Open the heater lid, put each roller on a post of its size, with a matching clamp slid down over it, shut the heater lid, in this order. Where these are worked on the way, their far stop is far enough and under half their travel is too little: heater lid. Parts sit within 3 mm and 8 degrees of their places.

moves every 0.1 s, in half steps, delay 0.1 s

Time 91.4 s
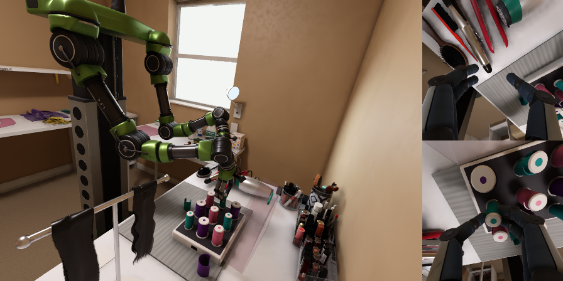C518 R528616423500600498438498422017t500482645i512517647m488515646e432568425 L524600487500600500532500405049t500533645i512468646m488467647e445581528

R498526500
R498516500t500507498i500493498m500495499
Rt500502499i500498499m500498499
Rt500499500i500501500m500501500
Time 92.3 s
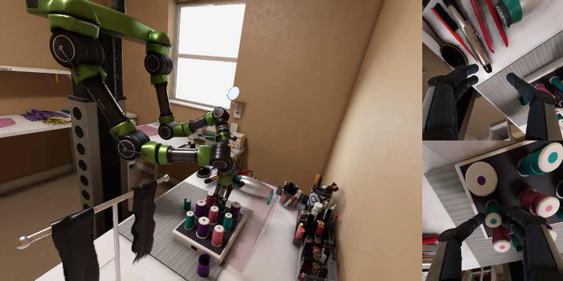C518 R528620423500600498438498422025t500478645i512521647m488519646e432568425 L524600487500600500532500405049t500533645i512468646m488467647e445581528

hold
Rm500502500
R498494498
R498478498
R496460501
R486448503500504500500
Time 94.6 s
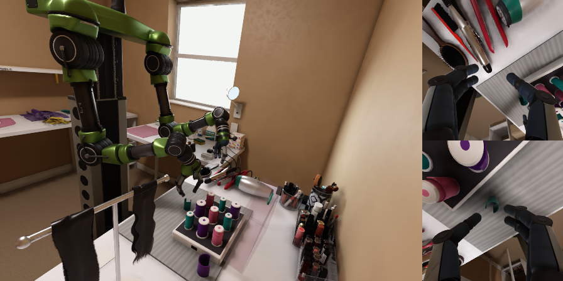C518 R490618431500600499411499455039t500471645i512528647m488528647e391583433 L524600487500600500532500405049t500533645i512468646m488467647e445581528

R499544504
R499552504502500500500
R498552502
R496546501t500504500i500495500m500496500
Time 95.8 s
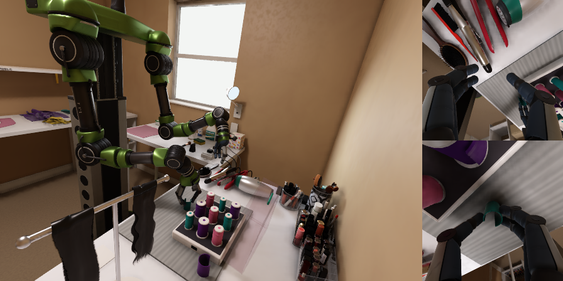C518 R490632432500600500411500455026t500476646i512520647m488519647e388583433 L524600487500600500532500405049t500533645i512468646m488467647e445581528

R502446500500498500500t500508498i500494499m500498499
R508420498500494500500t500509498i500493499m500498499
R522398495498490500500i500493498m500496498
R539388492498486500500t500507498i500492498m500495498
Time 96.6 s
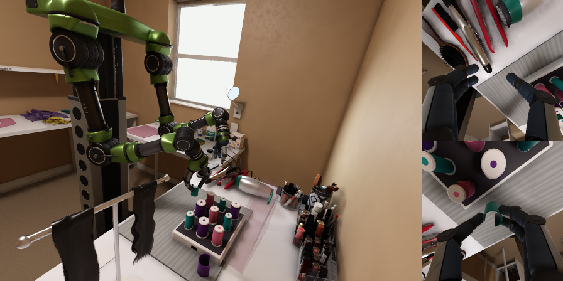C518 R498609430499600499415499447023t500478645i512519647m488518646e403581431 L524600487500600500532500405049t500533645i512468646m488467647e445581528

R620452470500480500500
R619470471498482500500
R605488474498484500500
R586502480500488500500t500508497i500491497m500495498
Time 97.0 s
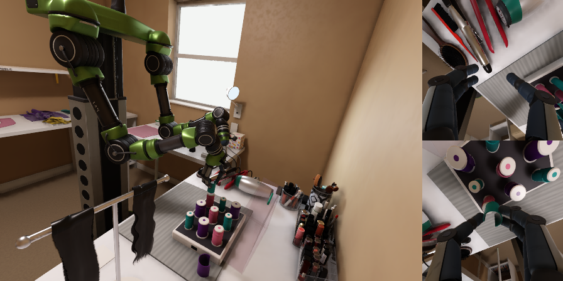C518 R519601425498600499422498437023t500478645i512519647m488518646e427571427 L524600487500600500532500405049t500533645i512468646m488467647e445581528

R554516486t500510497m500494498
R529524494500496498500i500490497m500493498
R510524498t500510497
hold
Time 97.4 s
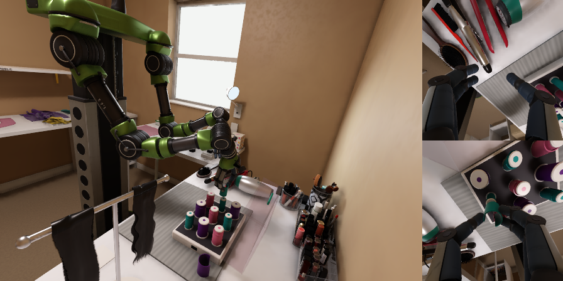C518 R528603423498600499425497434023t500478645i512519647m488518646e433568425 L524600487500600500532500405049t500533645i512468646m488467647e445581528

hold
hold
Rt500507498i500492498m500496499
hold
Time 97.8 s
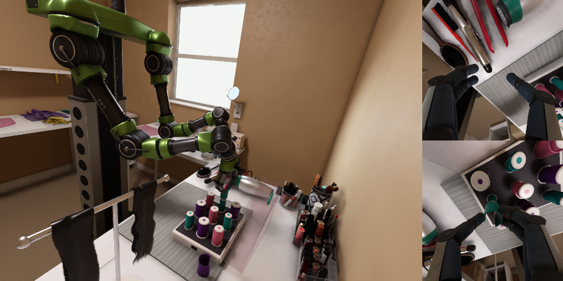C518 R528605423498600498425498434023t500478645i512519647m488518646e432568425 L524600487500600500532500405049t500533645i512468646m488467647e445581528

hold
R496504499
R496510499
R496516499
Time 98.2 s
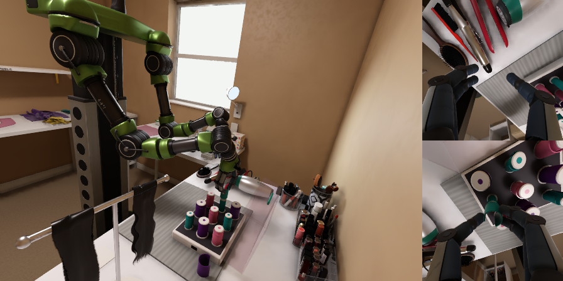C518 R528605422498600498425498434023t500478645i512519647m488518646e432568425 L524600487500600500532500405049t500533645i512468646m488467647e445581528

R498520500500500498500
R498528500
R498538500
R498554500
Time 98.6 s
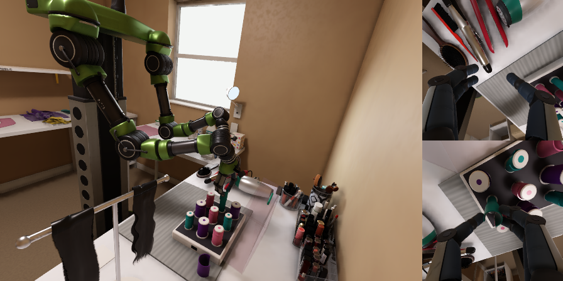C518 R528609422499600498425498434023t500478645i512519647m488518646e431569426 L524600487500600500532500405049t500533645i512468646m488467647e445581528

R498566500
R498564500
R496552501
R498534500
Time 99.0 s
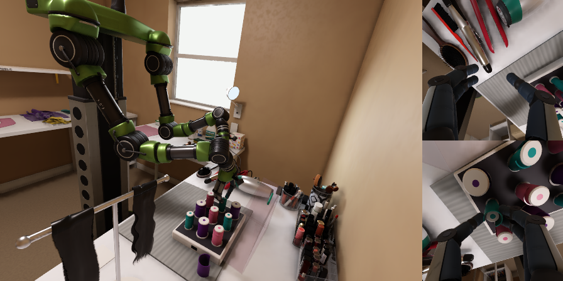C518 R528618422499600498425498434023t500478645i512519647m488518646e430570426 L524600487500600500532500405049t500533645i512468646m488467647e445581528

R498520500t500505499i500493498m500497499
Rt500502500i500498500m500499500
Rt500499500i500501500m500501500
Rt500498500i500502500m500502500
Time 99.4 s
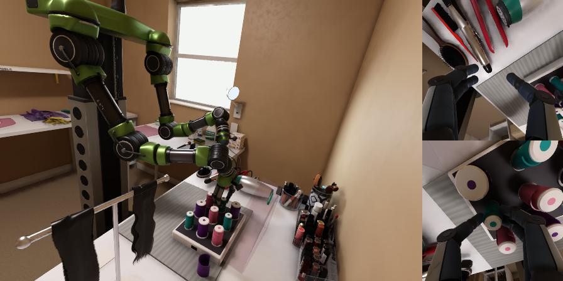C518 R528622423499600498425498434024t500477645i512519647m488519647e430570426 L524600487500600500532500405049t500533645i512468646m488467647e445581528

Rt500497500i500503500m500504500
Rt500497500i500504500
Rm500504500
Rt500499500i500504500m500503500
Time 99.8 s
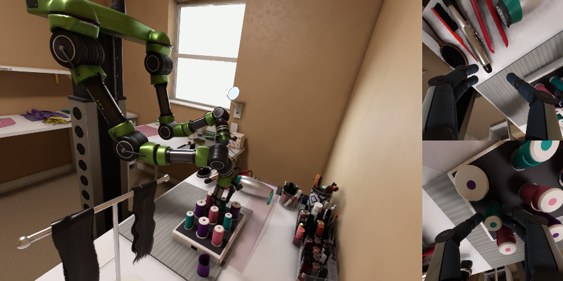C518 R528622423499600498425498434031t500474645i512523647m488522647e430570426 L524600487500600500532500405049t500533645i512468646m488467647e445581528

Ri500502499
hold
R498494498
R498478498
R496456499
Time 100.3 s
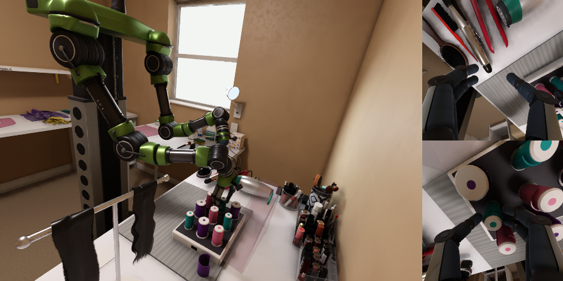C518 R528621422499600498425498434034t500474645i512525646m488525647e430570426 L524600487500600500532500405049t500533645i512468646m488467647e445581528

R490430500
R476410501t500496500i500504500m500505500
R442408504500502500500t500492500i500508500m500508500
R405414506
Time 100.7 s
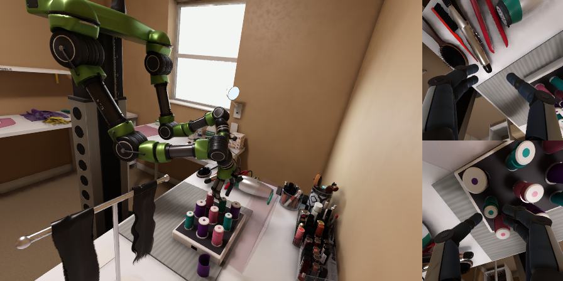C518 R525609423500600498425498434040t500471646i512528646m488528647e428571426 L524600487500600500532500405049t500533645i512468646m488467647e445581528

R375434508
R357448508502502500500
R349462510
R344472508502502502500
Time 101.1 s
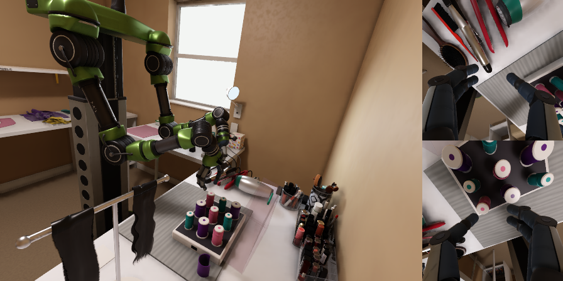C518 R505600424500600499424499434049t500466645i512533646m488532647e413578428 L524600487500600500532500405049t500533645i512468646m488467647e445581528

R342480509502504502500
R342486509
R347490510
R355492510
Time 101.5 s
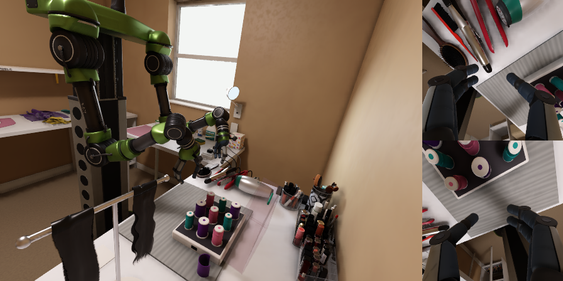C518 R482597425501600499423500436050t500466645i512533646m488533647e394583431 L524600487500600500532500405049t500533645i512468646m488467647e445581528

R379496509
R409498505500502502500
R444498504
R470498502
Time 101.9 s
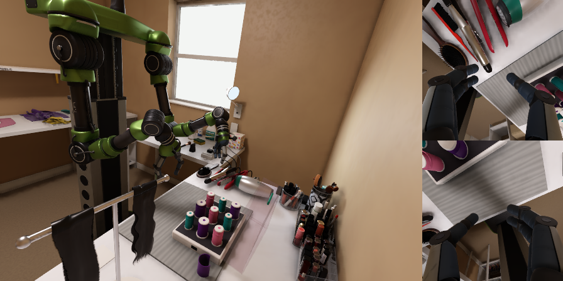C518 R466597426500600500423500436050t500466645i512533646m488533647e379584434 L524600487500600500532500405049t500533645i512468646m488467647e445581528

hold
R494500501
hold
hold
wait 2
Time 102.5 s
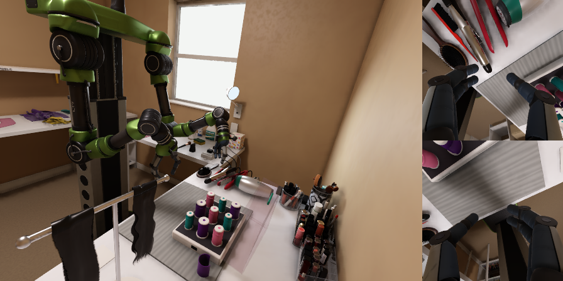C518 R464597427500600500423500437050t500466645i512533646m488533647e378584435 L524600487500600500532500405049t500533645i512468646m488467647e445581528

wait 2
B500497500
B499489500
B498477500
B496464500
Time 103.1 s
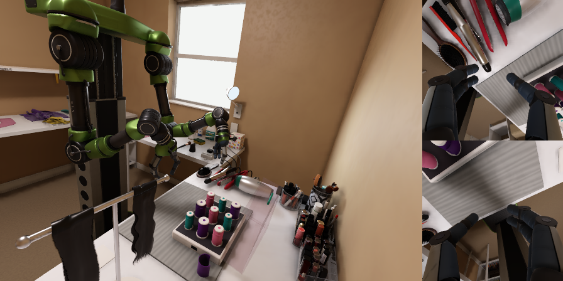C518 R463597424499600499423499436050t500466645i512533646m488533647e376584431 L523600484499600500532500405049t500533645i512468646m488467647e443581524

B496453500
B495444500
B494438500
B494434500
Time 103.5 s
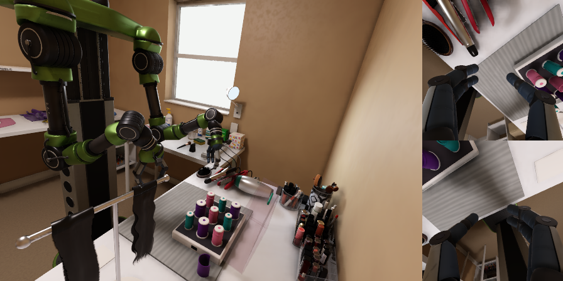C518 R451597403500600500423500437050t500466645i512533646m488533647e365584411 L511600463500600500532500405049t500533645i512468646m488467647e432581505

B494433500
B494435500
B494439500
B495446500
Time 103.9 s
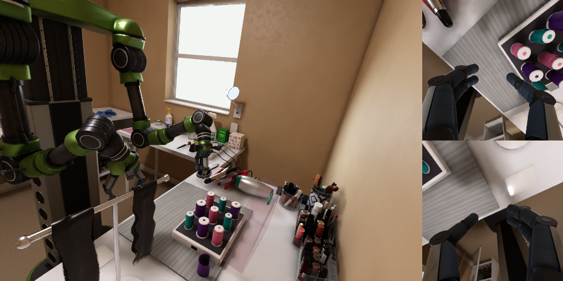C518 R438597378500600500423500437050t500466645i512533646m488533647e352584387 L498599438500600500532500405049t500533645i512468646m488467647e419581481

B496454500
B497465500
B498476500
B499489500
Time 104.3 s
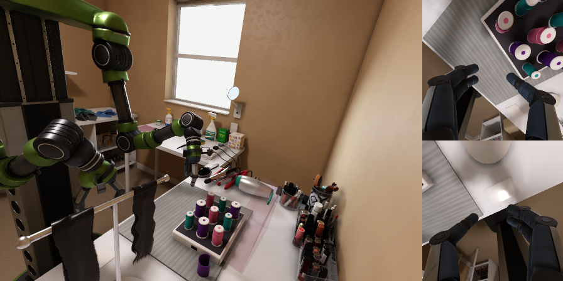C518 R430597364500600500423500437050t500466645i512533646m488533647e345584373 L490599424500600501532501405049t500533645i512468646m488467647e412581467

hold
hold
L505500485500498500500t500502500i500498500m500499500 B500500500
L509498457500496500500
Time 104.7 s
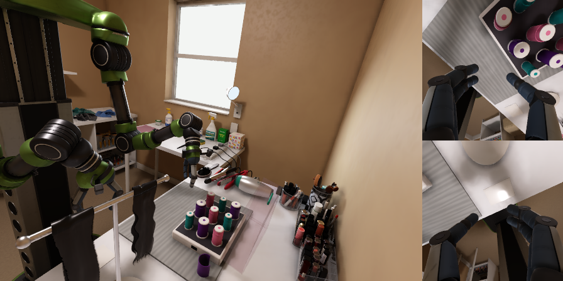C518 R431597365500600500423499436050t500466645i512533646m488533647e344584372 L491600425500600500532500405049t500534645i512468646m488467647e411581466

L520498422500494500500
L531500397500490498500m500499500
L538504380500488500500
L542506372500486498500
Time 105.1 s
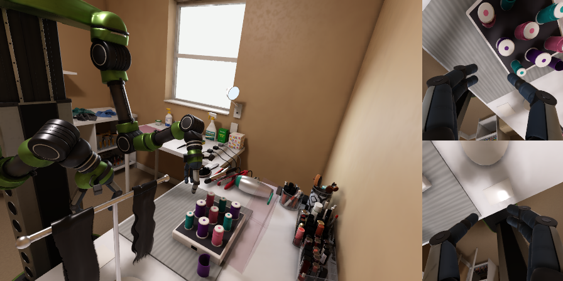C518 R430597364500600500423500437050t500466645i512533646m488533647e344584372 L495600410499600501536501407052t500535645i512466646m488466647e417579460

L544510368500484498500
L543514366500484498500
L541520365500484498500
L541526367498484498500
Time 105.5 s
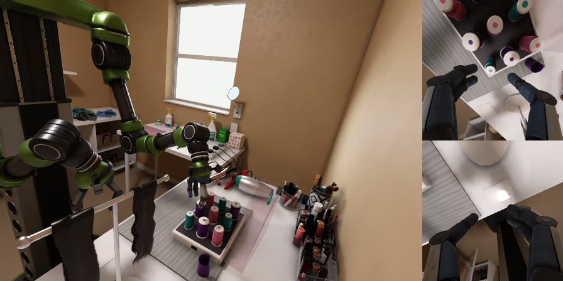C518 R430597364500600500423500437050t500466645i512533646m488533647e344584372 L502602390499600501544501410052t500535645i512466646m488466647e426574450

L540536369498484498500
L541544375498484498500
L537556386500484498500
L532564401500486498500
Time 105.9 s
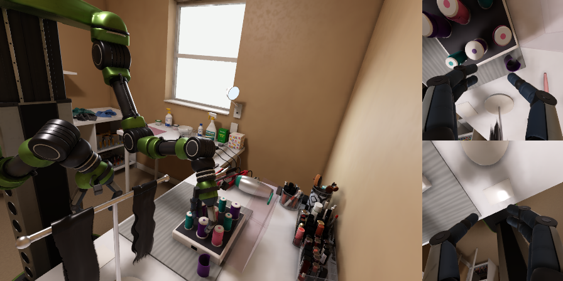C518 R430597364500600500423500437050t500466645i512533646m488533647e344584372 L508609370499600501552501414052t500535645i512466646m488466647e433566438

L523562426500490498500
L514554452498494498500
L507536474498496498500
L502520489
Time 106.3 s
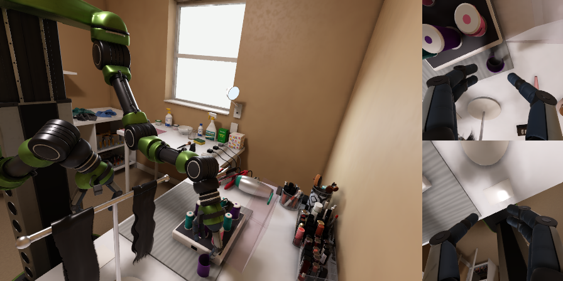C518 R430597364500600500423500437050t500466645i512533646m488533647e344584372 L511618360499600501556501417052t500535645i512466646m488466647e437561432

hold
hold
hold
hold
L502514502
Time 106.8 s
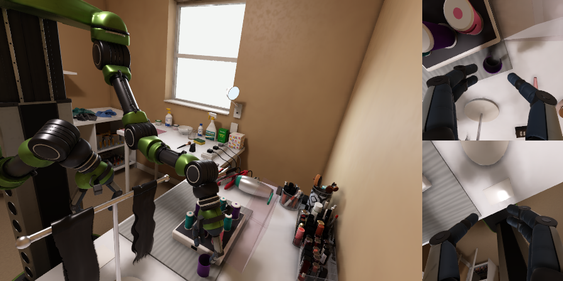C518 R430597364500600500423500437050t500466645i512533646m488533647e344584372 L511619359500600500556500417052t500535645i512466646m488466647e437560431

L502528502
L504542501500500498500
L502550502
L500550502
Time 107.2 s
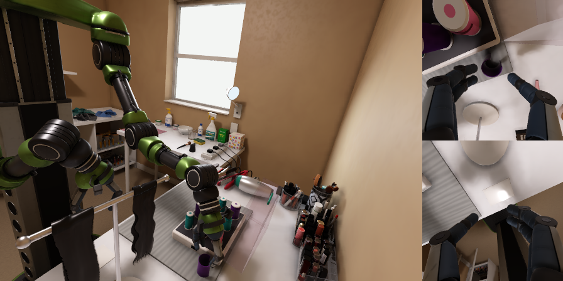C518 R430597364500600500423500437050t500466645i512533646m488533647e344584372 L512623359500600500556500417052t500535645i512466646m488466647e437560431

L498544500t500496500i500504500m500504500
L498536500t500495500m500505500
L498528500i500504500m500505500
Lt500495500i500504500m500505500
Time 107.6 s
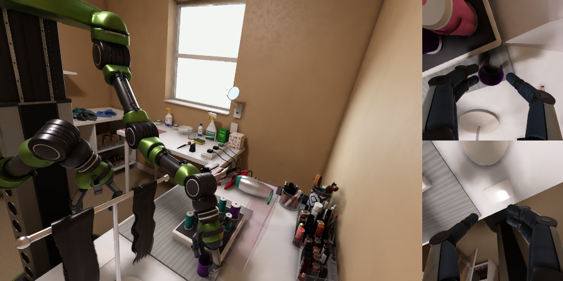C518 R430597364500600500423500437050t500466645i512533646m488533647e344584372 L512631359500600500556500417044t500531645i512469646m488470647e438559430

Lt500495500i500504500m500505500
Li500504500m500505500
Lt500495500i500504500m500505500
L498488502t500499500i500500501m500501500
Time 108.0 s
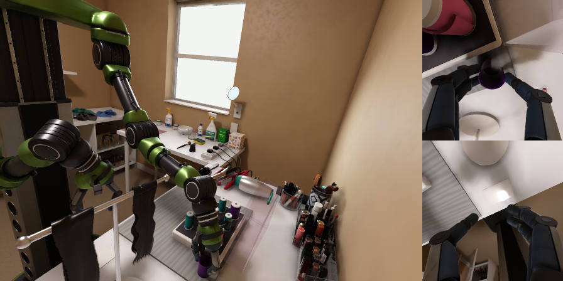C518 R430597364500600500423500437050t500466645i512533646m488533647e344584372 L512632359501600500556500417037t500528646i512472646m488474647e439558430

L498472502t500495499i500503500m500503499
L499444504500504500500t500491498i500506499m500507498
L498418509500512500500t500489497i500509498m500509498
L496394521500522500500
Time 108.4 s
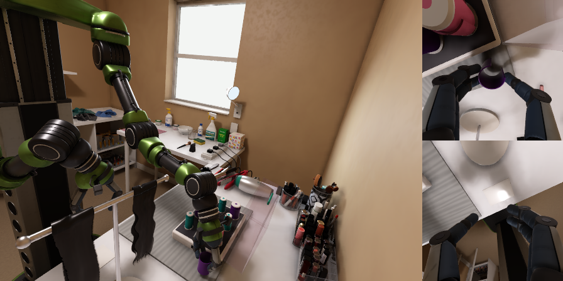C518 R430597364500600500423500437050t500466645i512533646m488533647e344584372 L512625359501600500554500416036t500526645i512472647m488474647e438560431

L493382536500528502500t500489497i500510498m500510498
L490382559502534502500
L488392578502536502500
L485416601502538502500
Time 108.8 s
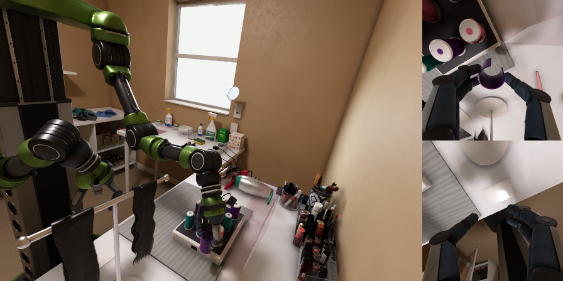C518 R430597364500600500423500437050t500466645i512533646m488533647e344584372 L511608367500600501540500409035t500526645i512472647m488475647e437563436

L483438612502536502500
L484468608502530502500
L485492591502524502500
L490514561502516502500
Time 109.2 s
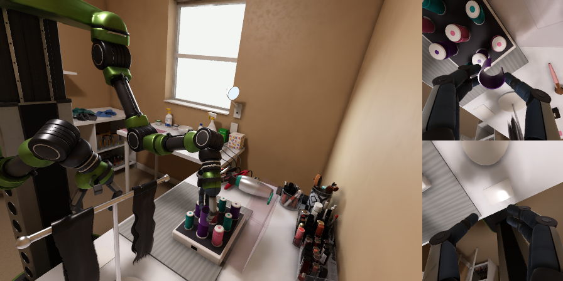C518 R430597364500600500423500437050t500466645i512533646m488533647e344584372 L509601383501600501524501403035t500526645i512472647m488475647e435568444

L493526534
L497524515
hold
hold
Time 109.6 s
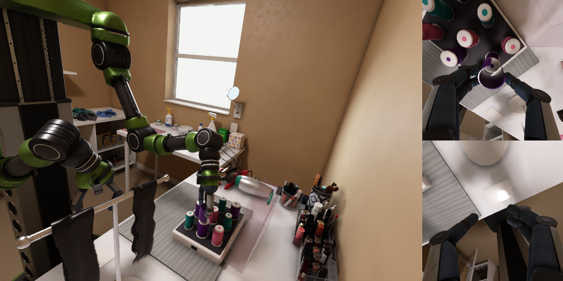C518 R430597364500600500423500437050t500466645i512533646m488533647e344584372 L509604387500600502520502402035t500526645i512472647m488475647e433569447

hold
L498500500
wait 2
L498502500
L496508501
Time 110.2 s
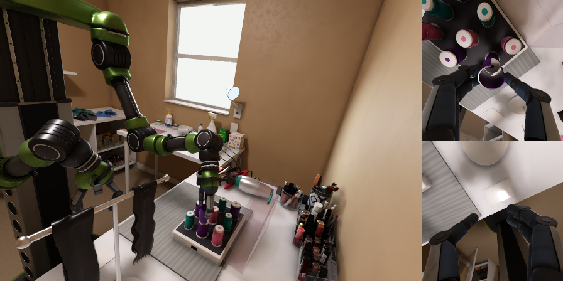C518 R430597364500600500423500437050t500466645i512533646m488533647e344584372 L509605387500600502520502402035t500526645i512472647m488475647e433569447

L496514501
L496520501
L498528502
L498538502
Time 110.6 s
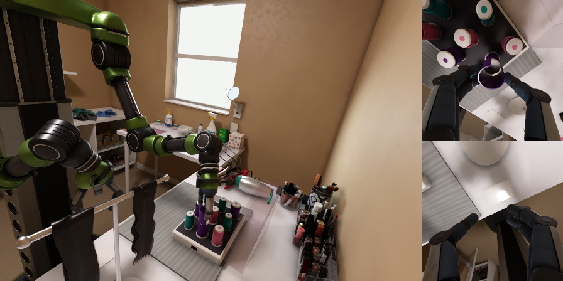C518 R430597364500600500423500437050t500466645i512533646m488533647e344584372 L508608387500600502520502402035t500526645i512472647m488475647e433570447

L498552502
L498566500
L498564500500500498500
L498554500
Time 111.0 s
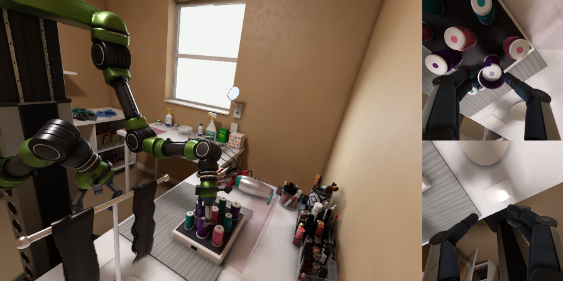C518 R430597364500600500423500437050t500466645i512533646m488533647e344584372 L509617387500600502520502402035t500526645i512472647m488475647e432571448

L498536502
L498520502t500492498i500507498m500507498
Lt500497499i500503499m500502499
L498502500t500501500i500499500m500499500
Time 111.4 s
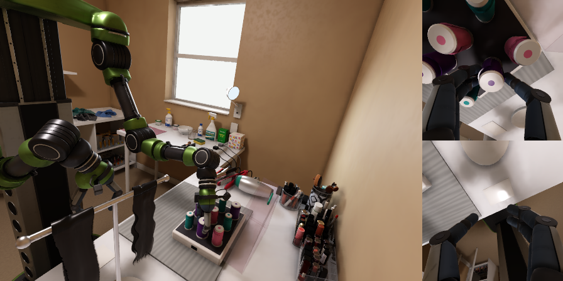C518 R430597364500600500423500437050t500466645i512533646m488533647e344584372 L509622387500600502520502402036t500526645i512472647m488475647e431571448

Lt500502500i500498500m500498500
Lt500503500i500497500m500497500
Lt500504500i500496500m500496500
Lt500503500i500497500
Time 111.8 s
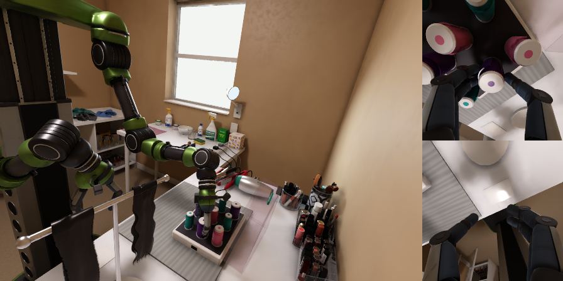C518 R430597364500600500423500437050t500466645i512533646m488533647e344584372 L508622387501600502520502402043t500530645i512469647m488471647e431571448

Li500499500m500497500
Li500501500
hold
L498494500
L498478500
L498456500502500500500t500505500i500496500m500496500
L500424502503504495500t500513500i500488500m500488500
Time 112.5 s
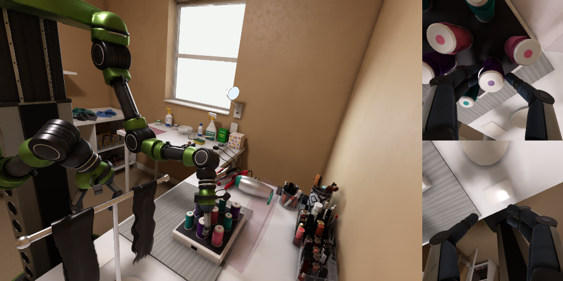C518 R430597364500600500423500437050t500466645i512533646m488533647e344584372 L508620387500600502520502402045t500531645i512469647m488469647e431571448

L504398501504508491500
L513376501507516484500
L525364501510522479500
L546364503515528472500t500501500
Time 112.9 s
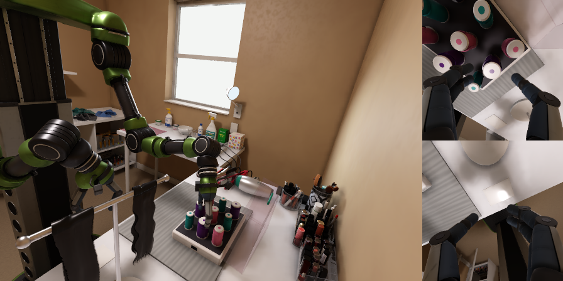C518 R430597364500600500423500437050t500466645i512533646m488533647e344584372 L510605387506600504516503401068t500544645i512458647m488458647e433569446

L564370503516530470500
L585384506516532468500
L602396507516534468500
L616414508515534466500
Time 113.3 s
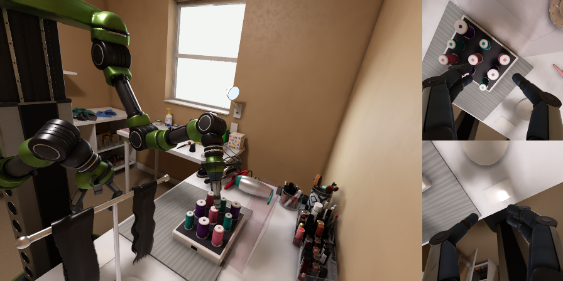C518 R430597364500600500423500437050t500466645i512533646m488533647e344584372 L520586387523597510501510400069t500544645i512457647m488457647e441562441

L626426508517534466500
L633442509515534466500
L637454510515532466500
L637468510514530468500
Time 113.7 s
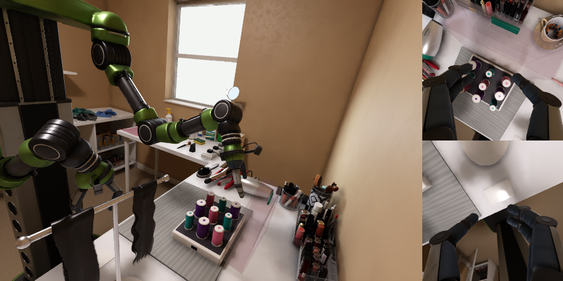C518 R430597364500600500423500437050t500466645i512533646m488533647e344584372 L541575388541590512485520403069t500544645i512457647m488457647e452552438

L631478509512528471500
L610486509510522478500
L581492507507516484500
L550496506504510489500
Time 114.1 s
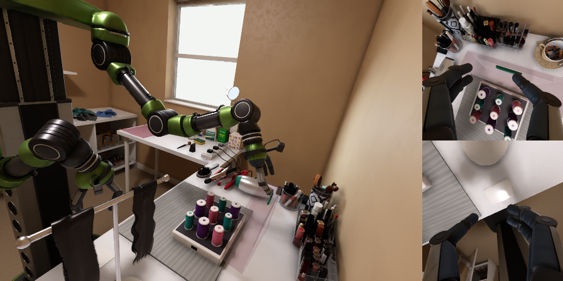C518 R430597364500600500423500437050t500466645i512533646m488533647e344584372 L561571389555583511475529408070t500544645i512457647m488457647e460542437

hold
L508498500
hold
hold
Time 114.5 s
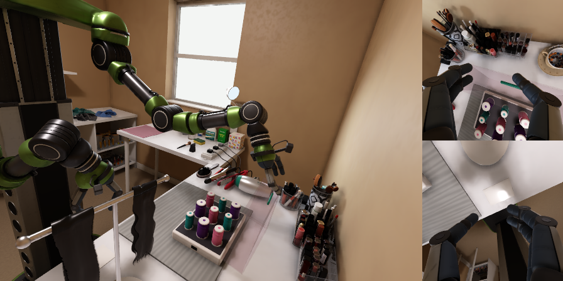C518 R430597364500600500423500437050t500466645i512533646m488533647e344584372 L566571390559580510473531409070t500544645i512457647m488457647e462540438

hold
L502514498
L505530497
L503542497
L498544500
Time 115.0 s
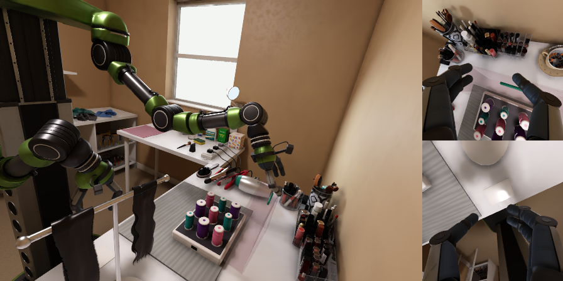C518 R430597364500600500423500437050t500466645i512533646m488533647e344584372 L566574389559580510473531409070t500544645i512457647m488457647e462540437

L489536504
L482522510
L476504513
L471494516500500498500
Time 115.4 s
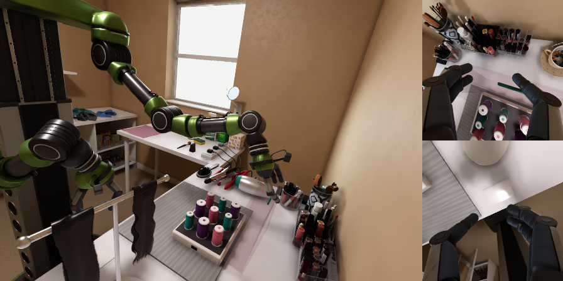C518 R430597364500600500423500437050t500466645i512533646m488533647e344584372 L565579390559580510473531409070t500544645i512457647m488457647e460543438

L465486520
L456484524500500498500
L445482530499502496500
L434480536499502496500
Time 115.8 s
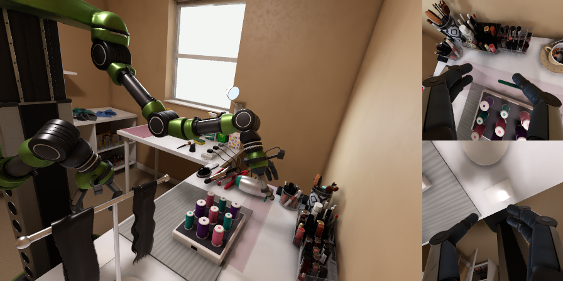C518 R430597364500600500423500437050t500466645i512533646m488533647e344584372 L560577392560580509474531408069t500544645i512457647m488457647e455550441

L421482543499502496500
L410484550499502494500
L403490553499502494500
L399496556499502494500
